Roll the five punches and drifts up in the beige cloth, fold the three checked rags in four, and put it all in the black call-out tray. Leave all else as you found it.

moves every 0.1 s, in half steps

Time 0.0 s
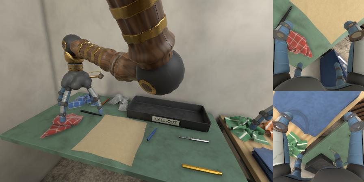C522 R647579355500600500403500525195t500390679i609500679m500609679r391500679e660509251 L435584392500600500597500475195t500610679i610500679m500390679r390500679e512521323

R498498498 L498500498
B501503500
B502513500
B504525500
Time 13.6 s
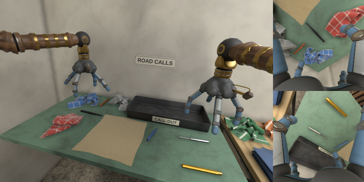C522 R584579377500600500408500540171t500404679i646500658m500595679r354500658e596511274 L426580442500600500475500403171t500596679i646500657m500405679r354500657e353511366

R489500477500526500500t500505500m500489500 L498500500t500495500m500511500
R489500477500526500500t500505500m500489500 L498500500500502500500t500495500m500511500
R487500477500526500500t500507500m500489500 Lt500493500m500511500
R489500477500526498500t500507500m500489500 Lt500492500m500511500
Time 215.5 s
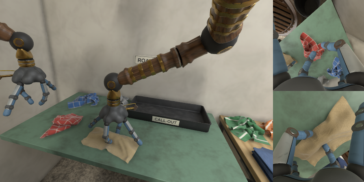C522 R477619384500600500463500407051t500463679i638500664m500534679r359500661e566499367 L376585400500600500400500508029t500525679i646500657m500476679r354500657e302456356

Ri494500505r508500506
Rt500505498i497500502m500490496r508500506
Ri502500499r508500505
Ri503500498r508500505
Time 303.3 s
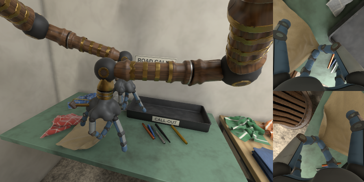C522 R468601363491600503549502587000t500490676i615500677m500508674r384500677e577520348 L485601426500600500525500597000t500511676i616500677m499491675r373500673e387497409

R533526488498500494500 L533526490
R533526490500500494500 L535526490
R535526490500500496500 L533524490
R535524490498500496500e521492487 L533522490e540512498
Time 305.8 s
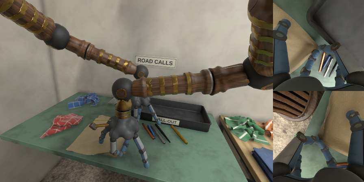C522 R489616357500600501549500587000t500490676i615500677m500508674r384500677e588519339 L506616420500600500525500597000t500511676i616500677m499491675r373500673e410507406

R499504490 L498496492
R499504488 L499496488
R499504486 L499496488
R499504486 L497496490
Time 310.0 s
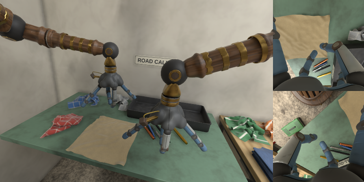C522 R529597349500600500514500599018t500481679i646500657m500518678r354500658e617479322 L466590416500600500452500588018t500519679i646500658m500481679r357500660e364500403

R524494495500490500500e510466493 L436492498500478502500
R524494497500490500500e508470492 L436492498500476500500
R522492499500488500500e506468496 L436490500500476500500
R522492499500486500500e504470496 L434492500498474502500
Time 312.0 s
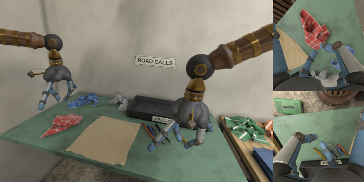C522 R548593350500600500457500590018t500481679i646500657m500518678r354500658e623460312 L400585415500600499400500509018t500519679i646500658m500481679r357500660e313500361

hold
hold
hold
hold
Rm500501501
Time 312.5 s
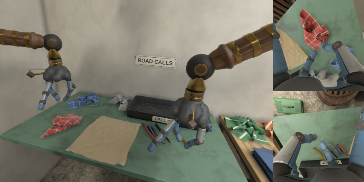C522 R549592351500600500457500590018t500481679i646500657m500518679r354500658e623460313 L400585415500600500400500508018t500519679i646500658m500481679r357500660e312500360

Rt500487505i495500504m500514505r505500504
Rt500457509i484500512m500543509r516500512
Rt500430505i472500517m500569505r528500517
Rt500434499i469500517m500571498r530500517
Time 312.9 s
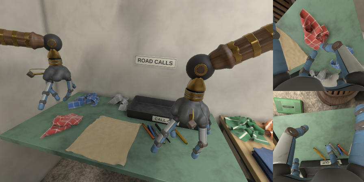C522 R549593351500600500457500590119t500428688i627500671m500567688r374500671e623460313 L400585415500600500400500508018t500519679i646500658m500481679r357500660e312500360

Rt500450492m500556491r522500511
Rt500472492
Rt500486495
hold
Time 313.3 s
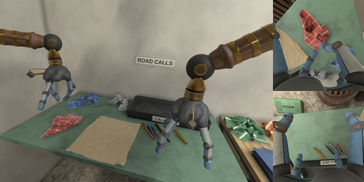C522 R548592351500600500457500590195t500390679i611500679m500609679r389500679e623460313 L400585415500600500400500508018t500519679i646500658m500481679r357500660e312500360

hold
Rt500501500
Rt500506500i497500500m500497500r503500500
R504500502500502500500t500511500i491500500m500491500r509500500
R508500508500506500500t500512500i488500500m500488500r512500500
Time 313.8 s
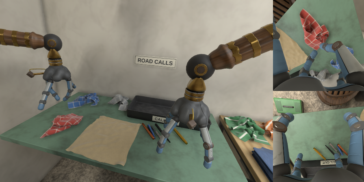C522 R549593351500600499458500591191t500395679i607500679m500606679r393500679e623460312 L400585415500600500400500508018t500519679i646500658m500481679r357500660e312500360

R511502517502512500500t500509500i488500500m500488500r511500500
R513502523502516500500t500506500i488500500m500488500r511500500
R515502525500518500500t500505500i488500500m500488500r511500500
R517504525500518498500t500505500i488500500m500488500r511500500
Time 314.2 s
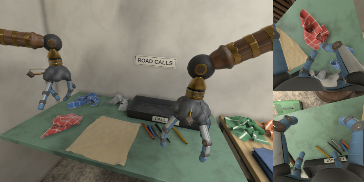C522 R552593356500600500468500595165t500406679i591500679m500590679r408500679e623461312 L400585415500600500400500508018t500519679i646500658m500481679r357500660e312500360

R515504525500516500500t500506500i488500500m500488500r511500500
R515504525500516500500t500507500i488500500m500488500r511500500
R515502523502516500500t500508500i488500500m500488500r511500500e496504508
R515502523502516500500t500509500i488500500m500488500r511500500e496504508
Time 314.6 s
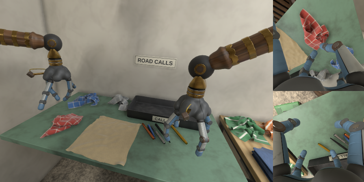C522 R555594361500600500479501598145t500413679i579500679m500578679r419500679e623463312 L400585415500600500400500508018t500519679i646500658m500481679r357500660e312500360

R513502523502516500500t500509500i488500500m500488500r511500500 L500498498
R513504523500518500500t500509500i488500500m500488500r512500500
R511504523500518500500t500509500i488500500m500488500r512500500
R511504525502516500500t500509500i488500500m500488500r512500500
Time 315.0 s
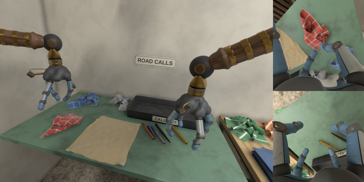C522 R558595368500600500494500600117t500425679i563500679m500562679r434500679e623465312 L400585415500600500400500508018t500519679i646500658m500481679r357500660e312500360

R509504523502516500500t500511500i488500500m500488500r512500500
R509502523500516498500t500512500i488500500m500488500r513500500
R509502523500516498500t500512500i488500500m500488500r513500500
R507504524502518500500t500512500i488500500m500488500r513500500
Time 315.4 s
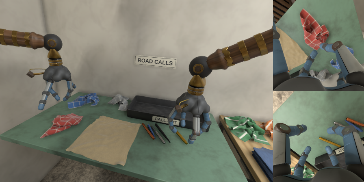C522 R560596373501600500506500600090t500439679i549500679m500548679r449500679e622467313 L400585415500600500400500508018t500519679i646500658m500481679r357500660e312500360

R507506524502518500500t500512500i488500500m500488500r513500500
R509506525500516500500t500513500i488500500m500487500r513500500e493510516
R507504524500516500500t500513500i487500500m500487500r513500500e493510516
R507504524500516500500t500513500i494500500m500494500r508500500e493514514
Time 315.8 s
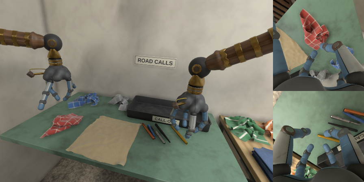C522 R561597379500600500520500598060t500455679i535500679m500534679r464500680e621470315 L400585415500600500400500508018t500519679i646500658m500481679r357500660e312500360

R505506522500516500500t500513500i494500500m500495500r507500500e493514514
R505504522502518500500t500512500e493514512
R507504524502518500500t500502499i492500498m500493498r507500498e493514512
R507504524502516500500t500502499i498500499m500499499r502500499
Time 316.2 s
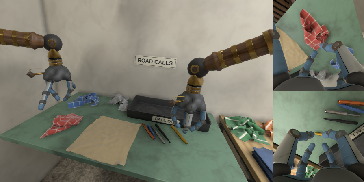C522 R563599385500600500533500595041t500469679i529500679m500529679r471500679e620473317 L400585415500600500400500508018t500519679i646500658m500481679r357500660e312500360

R507506522500516500500t500503500
R507506520500516500500
R505506522502516500500
R505504520502516498500
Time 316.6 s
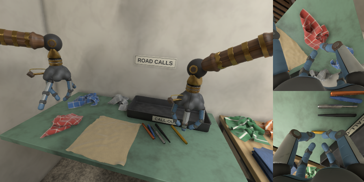C522 R564600390500600500544500590038t500471679i528500678m500529678r472500679e619476319 L400585415500600500400500508018t500519679i646500658m500481679r357500660e312500360

R505504514500512498500
R504502508500508500500
R502500504
hold
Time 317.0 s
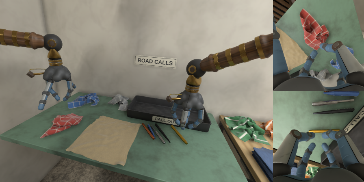C522 R565601393500600500550500586038t500472679i528500678m500529678r472500679e618478320 L400585415500600500400500508018t500519679i646500658m500481679r357500660e312500360

hold
R498506502
R498514506
R497522510
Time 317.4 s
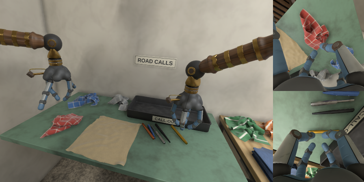C522 R565603394500600500550500587038t500472679i528500678m500529678r472500679e618479321 L400585415500600500400500508018t500519679i646500658m500481679r357500660e312500360

R497528514e485518523
R495532516
R495532516
R495532512
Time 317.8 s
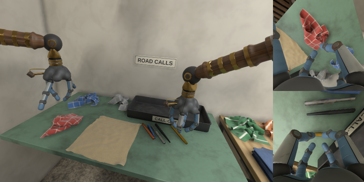C522 R564611398500600500550500587038t500472679i528500678m500529678r472500679e615484325 L400585415500600500400500508018t500519679i646500658m500481679r357500660e312500360

R498532508
R498534502
R500534498e490522507
R500528498e489518509
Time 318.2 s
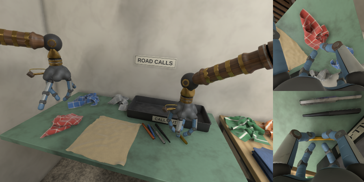C522 R563619399500600500550500587038t500472679i528500678m500529678r472500679e612489327 L400585415500600500400500508018t500519679i646500658m500481679r357500660e312500360

R500518498e492514508
R500508498
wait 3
R500500498t500499500
hold
R500502498
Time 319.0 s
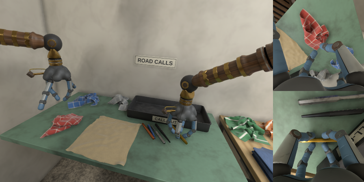C522 R563620399500600500550500587038t500472678i528500678m500529678r472500679e612491327 L400585415500600500400500508018t500519679i646500658m500481679r357500660e312500360

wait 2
Rt500504500i496500500m500496500r504500500
hold
Rt500504500r504500500
Rt500504500i496500500m500496500r505500500
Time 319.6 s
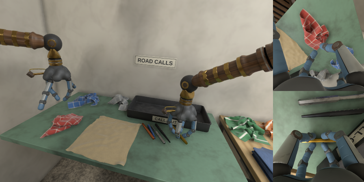C522 R563620399500600500550500587031t500475678i525500678m500526678r475500679e612491327 L400585415500600500400500508018t500519679i646500658m500481679r357500660e312500360

Rt500504500i496500500m500496500
Rt500504500i496500500m500496500r505500500
Rt500499500i501500500m500495500r499500500
Rt500502499i497500499m500497499r504500498
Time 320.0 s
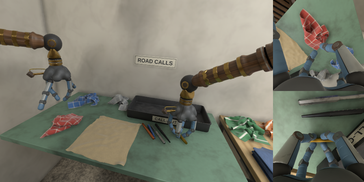C522 R563620399501600500550500587025t500478679i523499679m500523679r477500679e612491327 L400585415500600500400500508018t500519679i646500658m500481679r357500660e312500360

Rt500507497i490501495m500491495r510500495
R500500498t500512494i484501492m500486492r517500492
Rt500512494i483501491m501485491r517499491
R502500498i486502493m503487493r515496492
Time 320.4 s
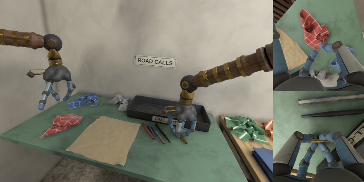C522 R563620399500600500550500587017t500481678i517497676m497517676r482504677e612491327 L400585415500600500400500508018t500519679i646500658m500481679r357500660e312500360

R500502498i489504495m505490495r512493494
Ri492505496r509492495
Ri492506496m506492496r509491495
hold
hold
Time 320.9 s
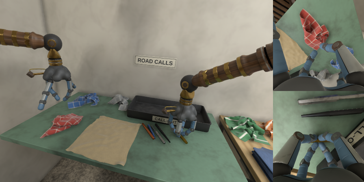C522 R563620399501600500550499587014t500482677i515497676m497516675r484504676e612491327 L400585415500600500400500508018t500519679i646500658m500481679r357500660e312500360

R500496498t500509495i492507495m507492496r509489495
R500494498
R500488498
R500480498i491508495m508492495r509488494
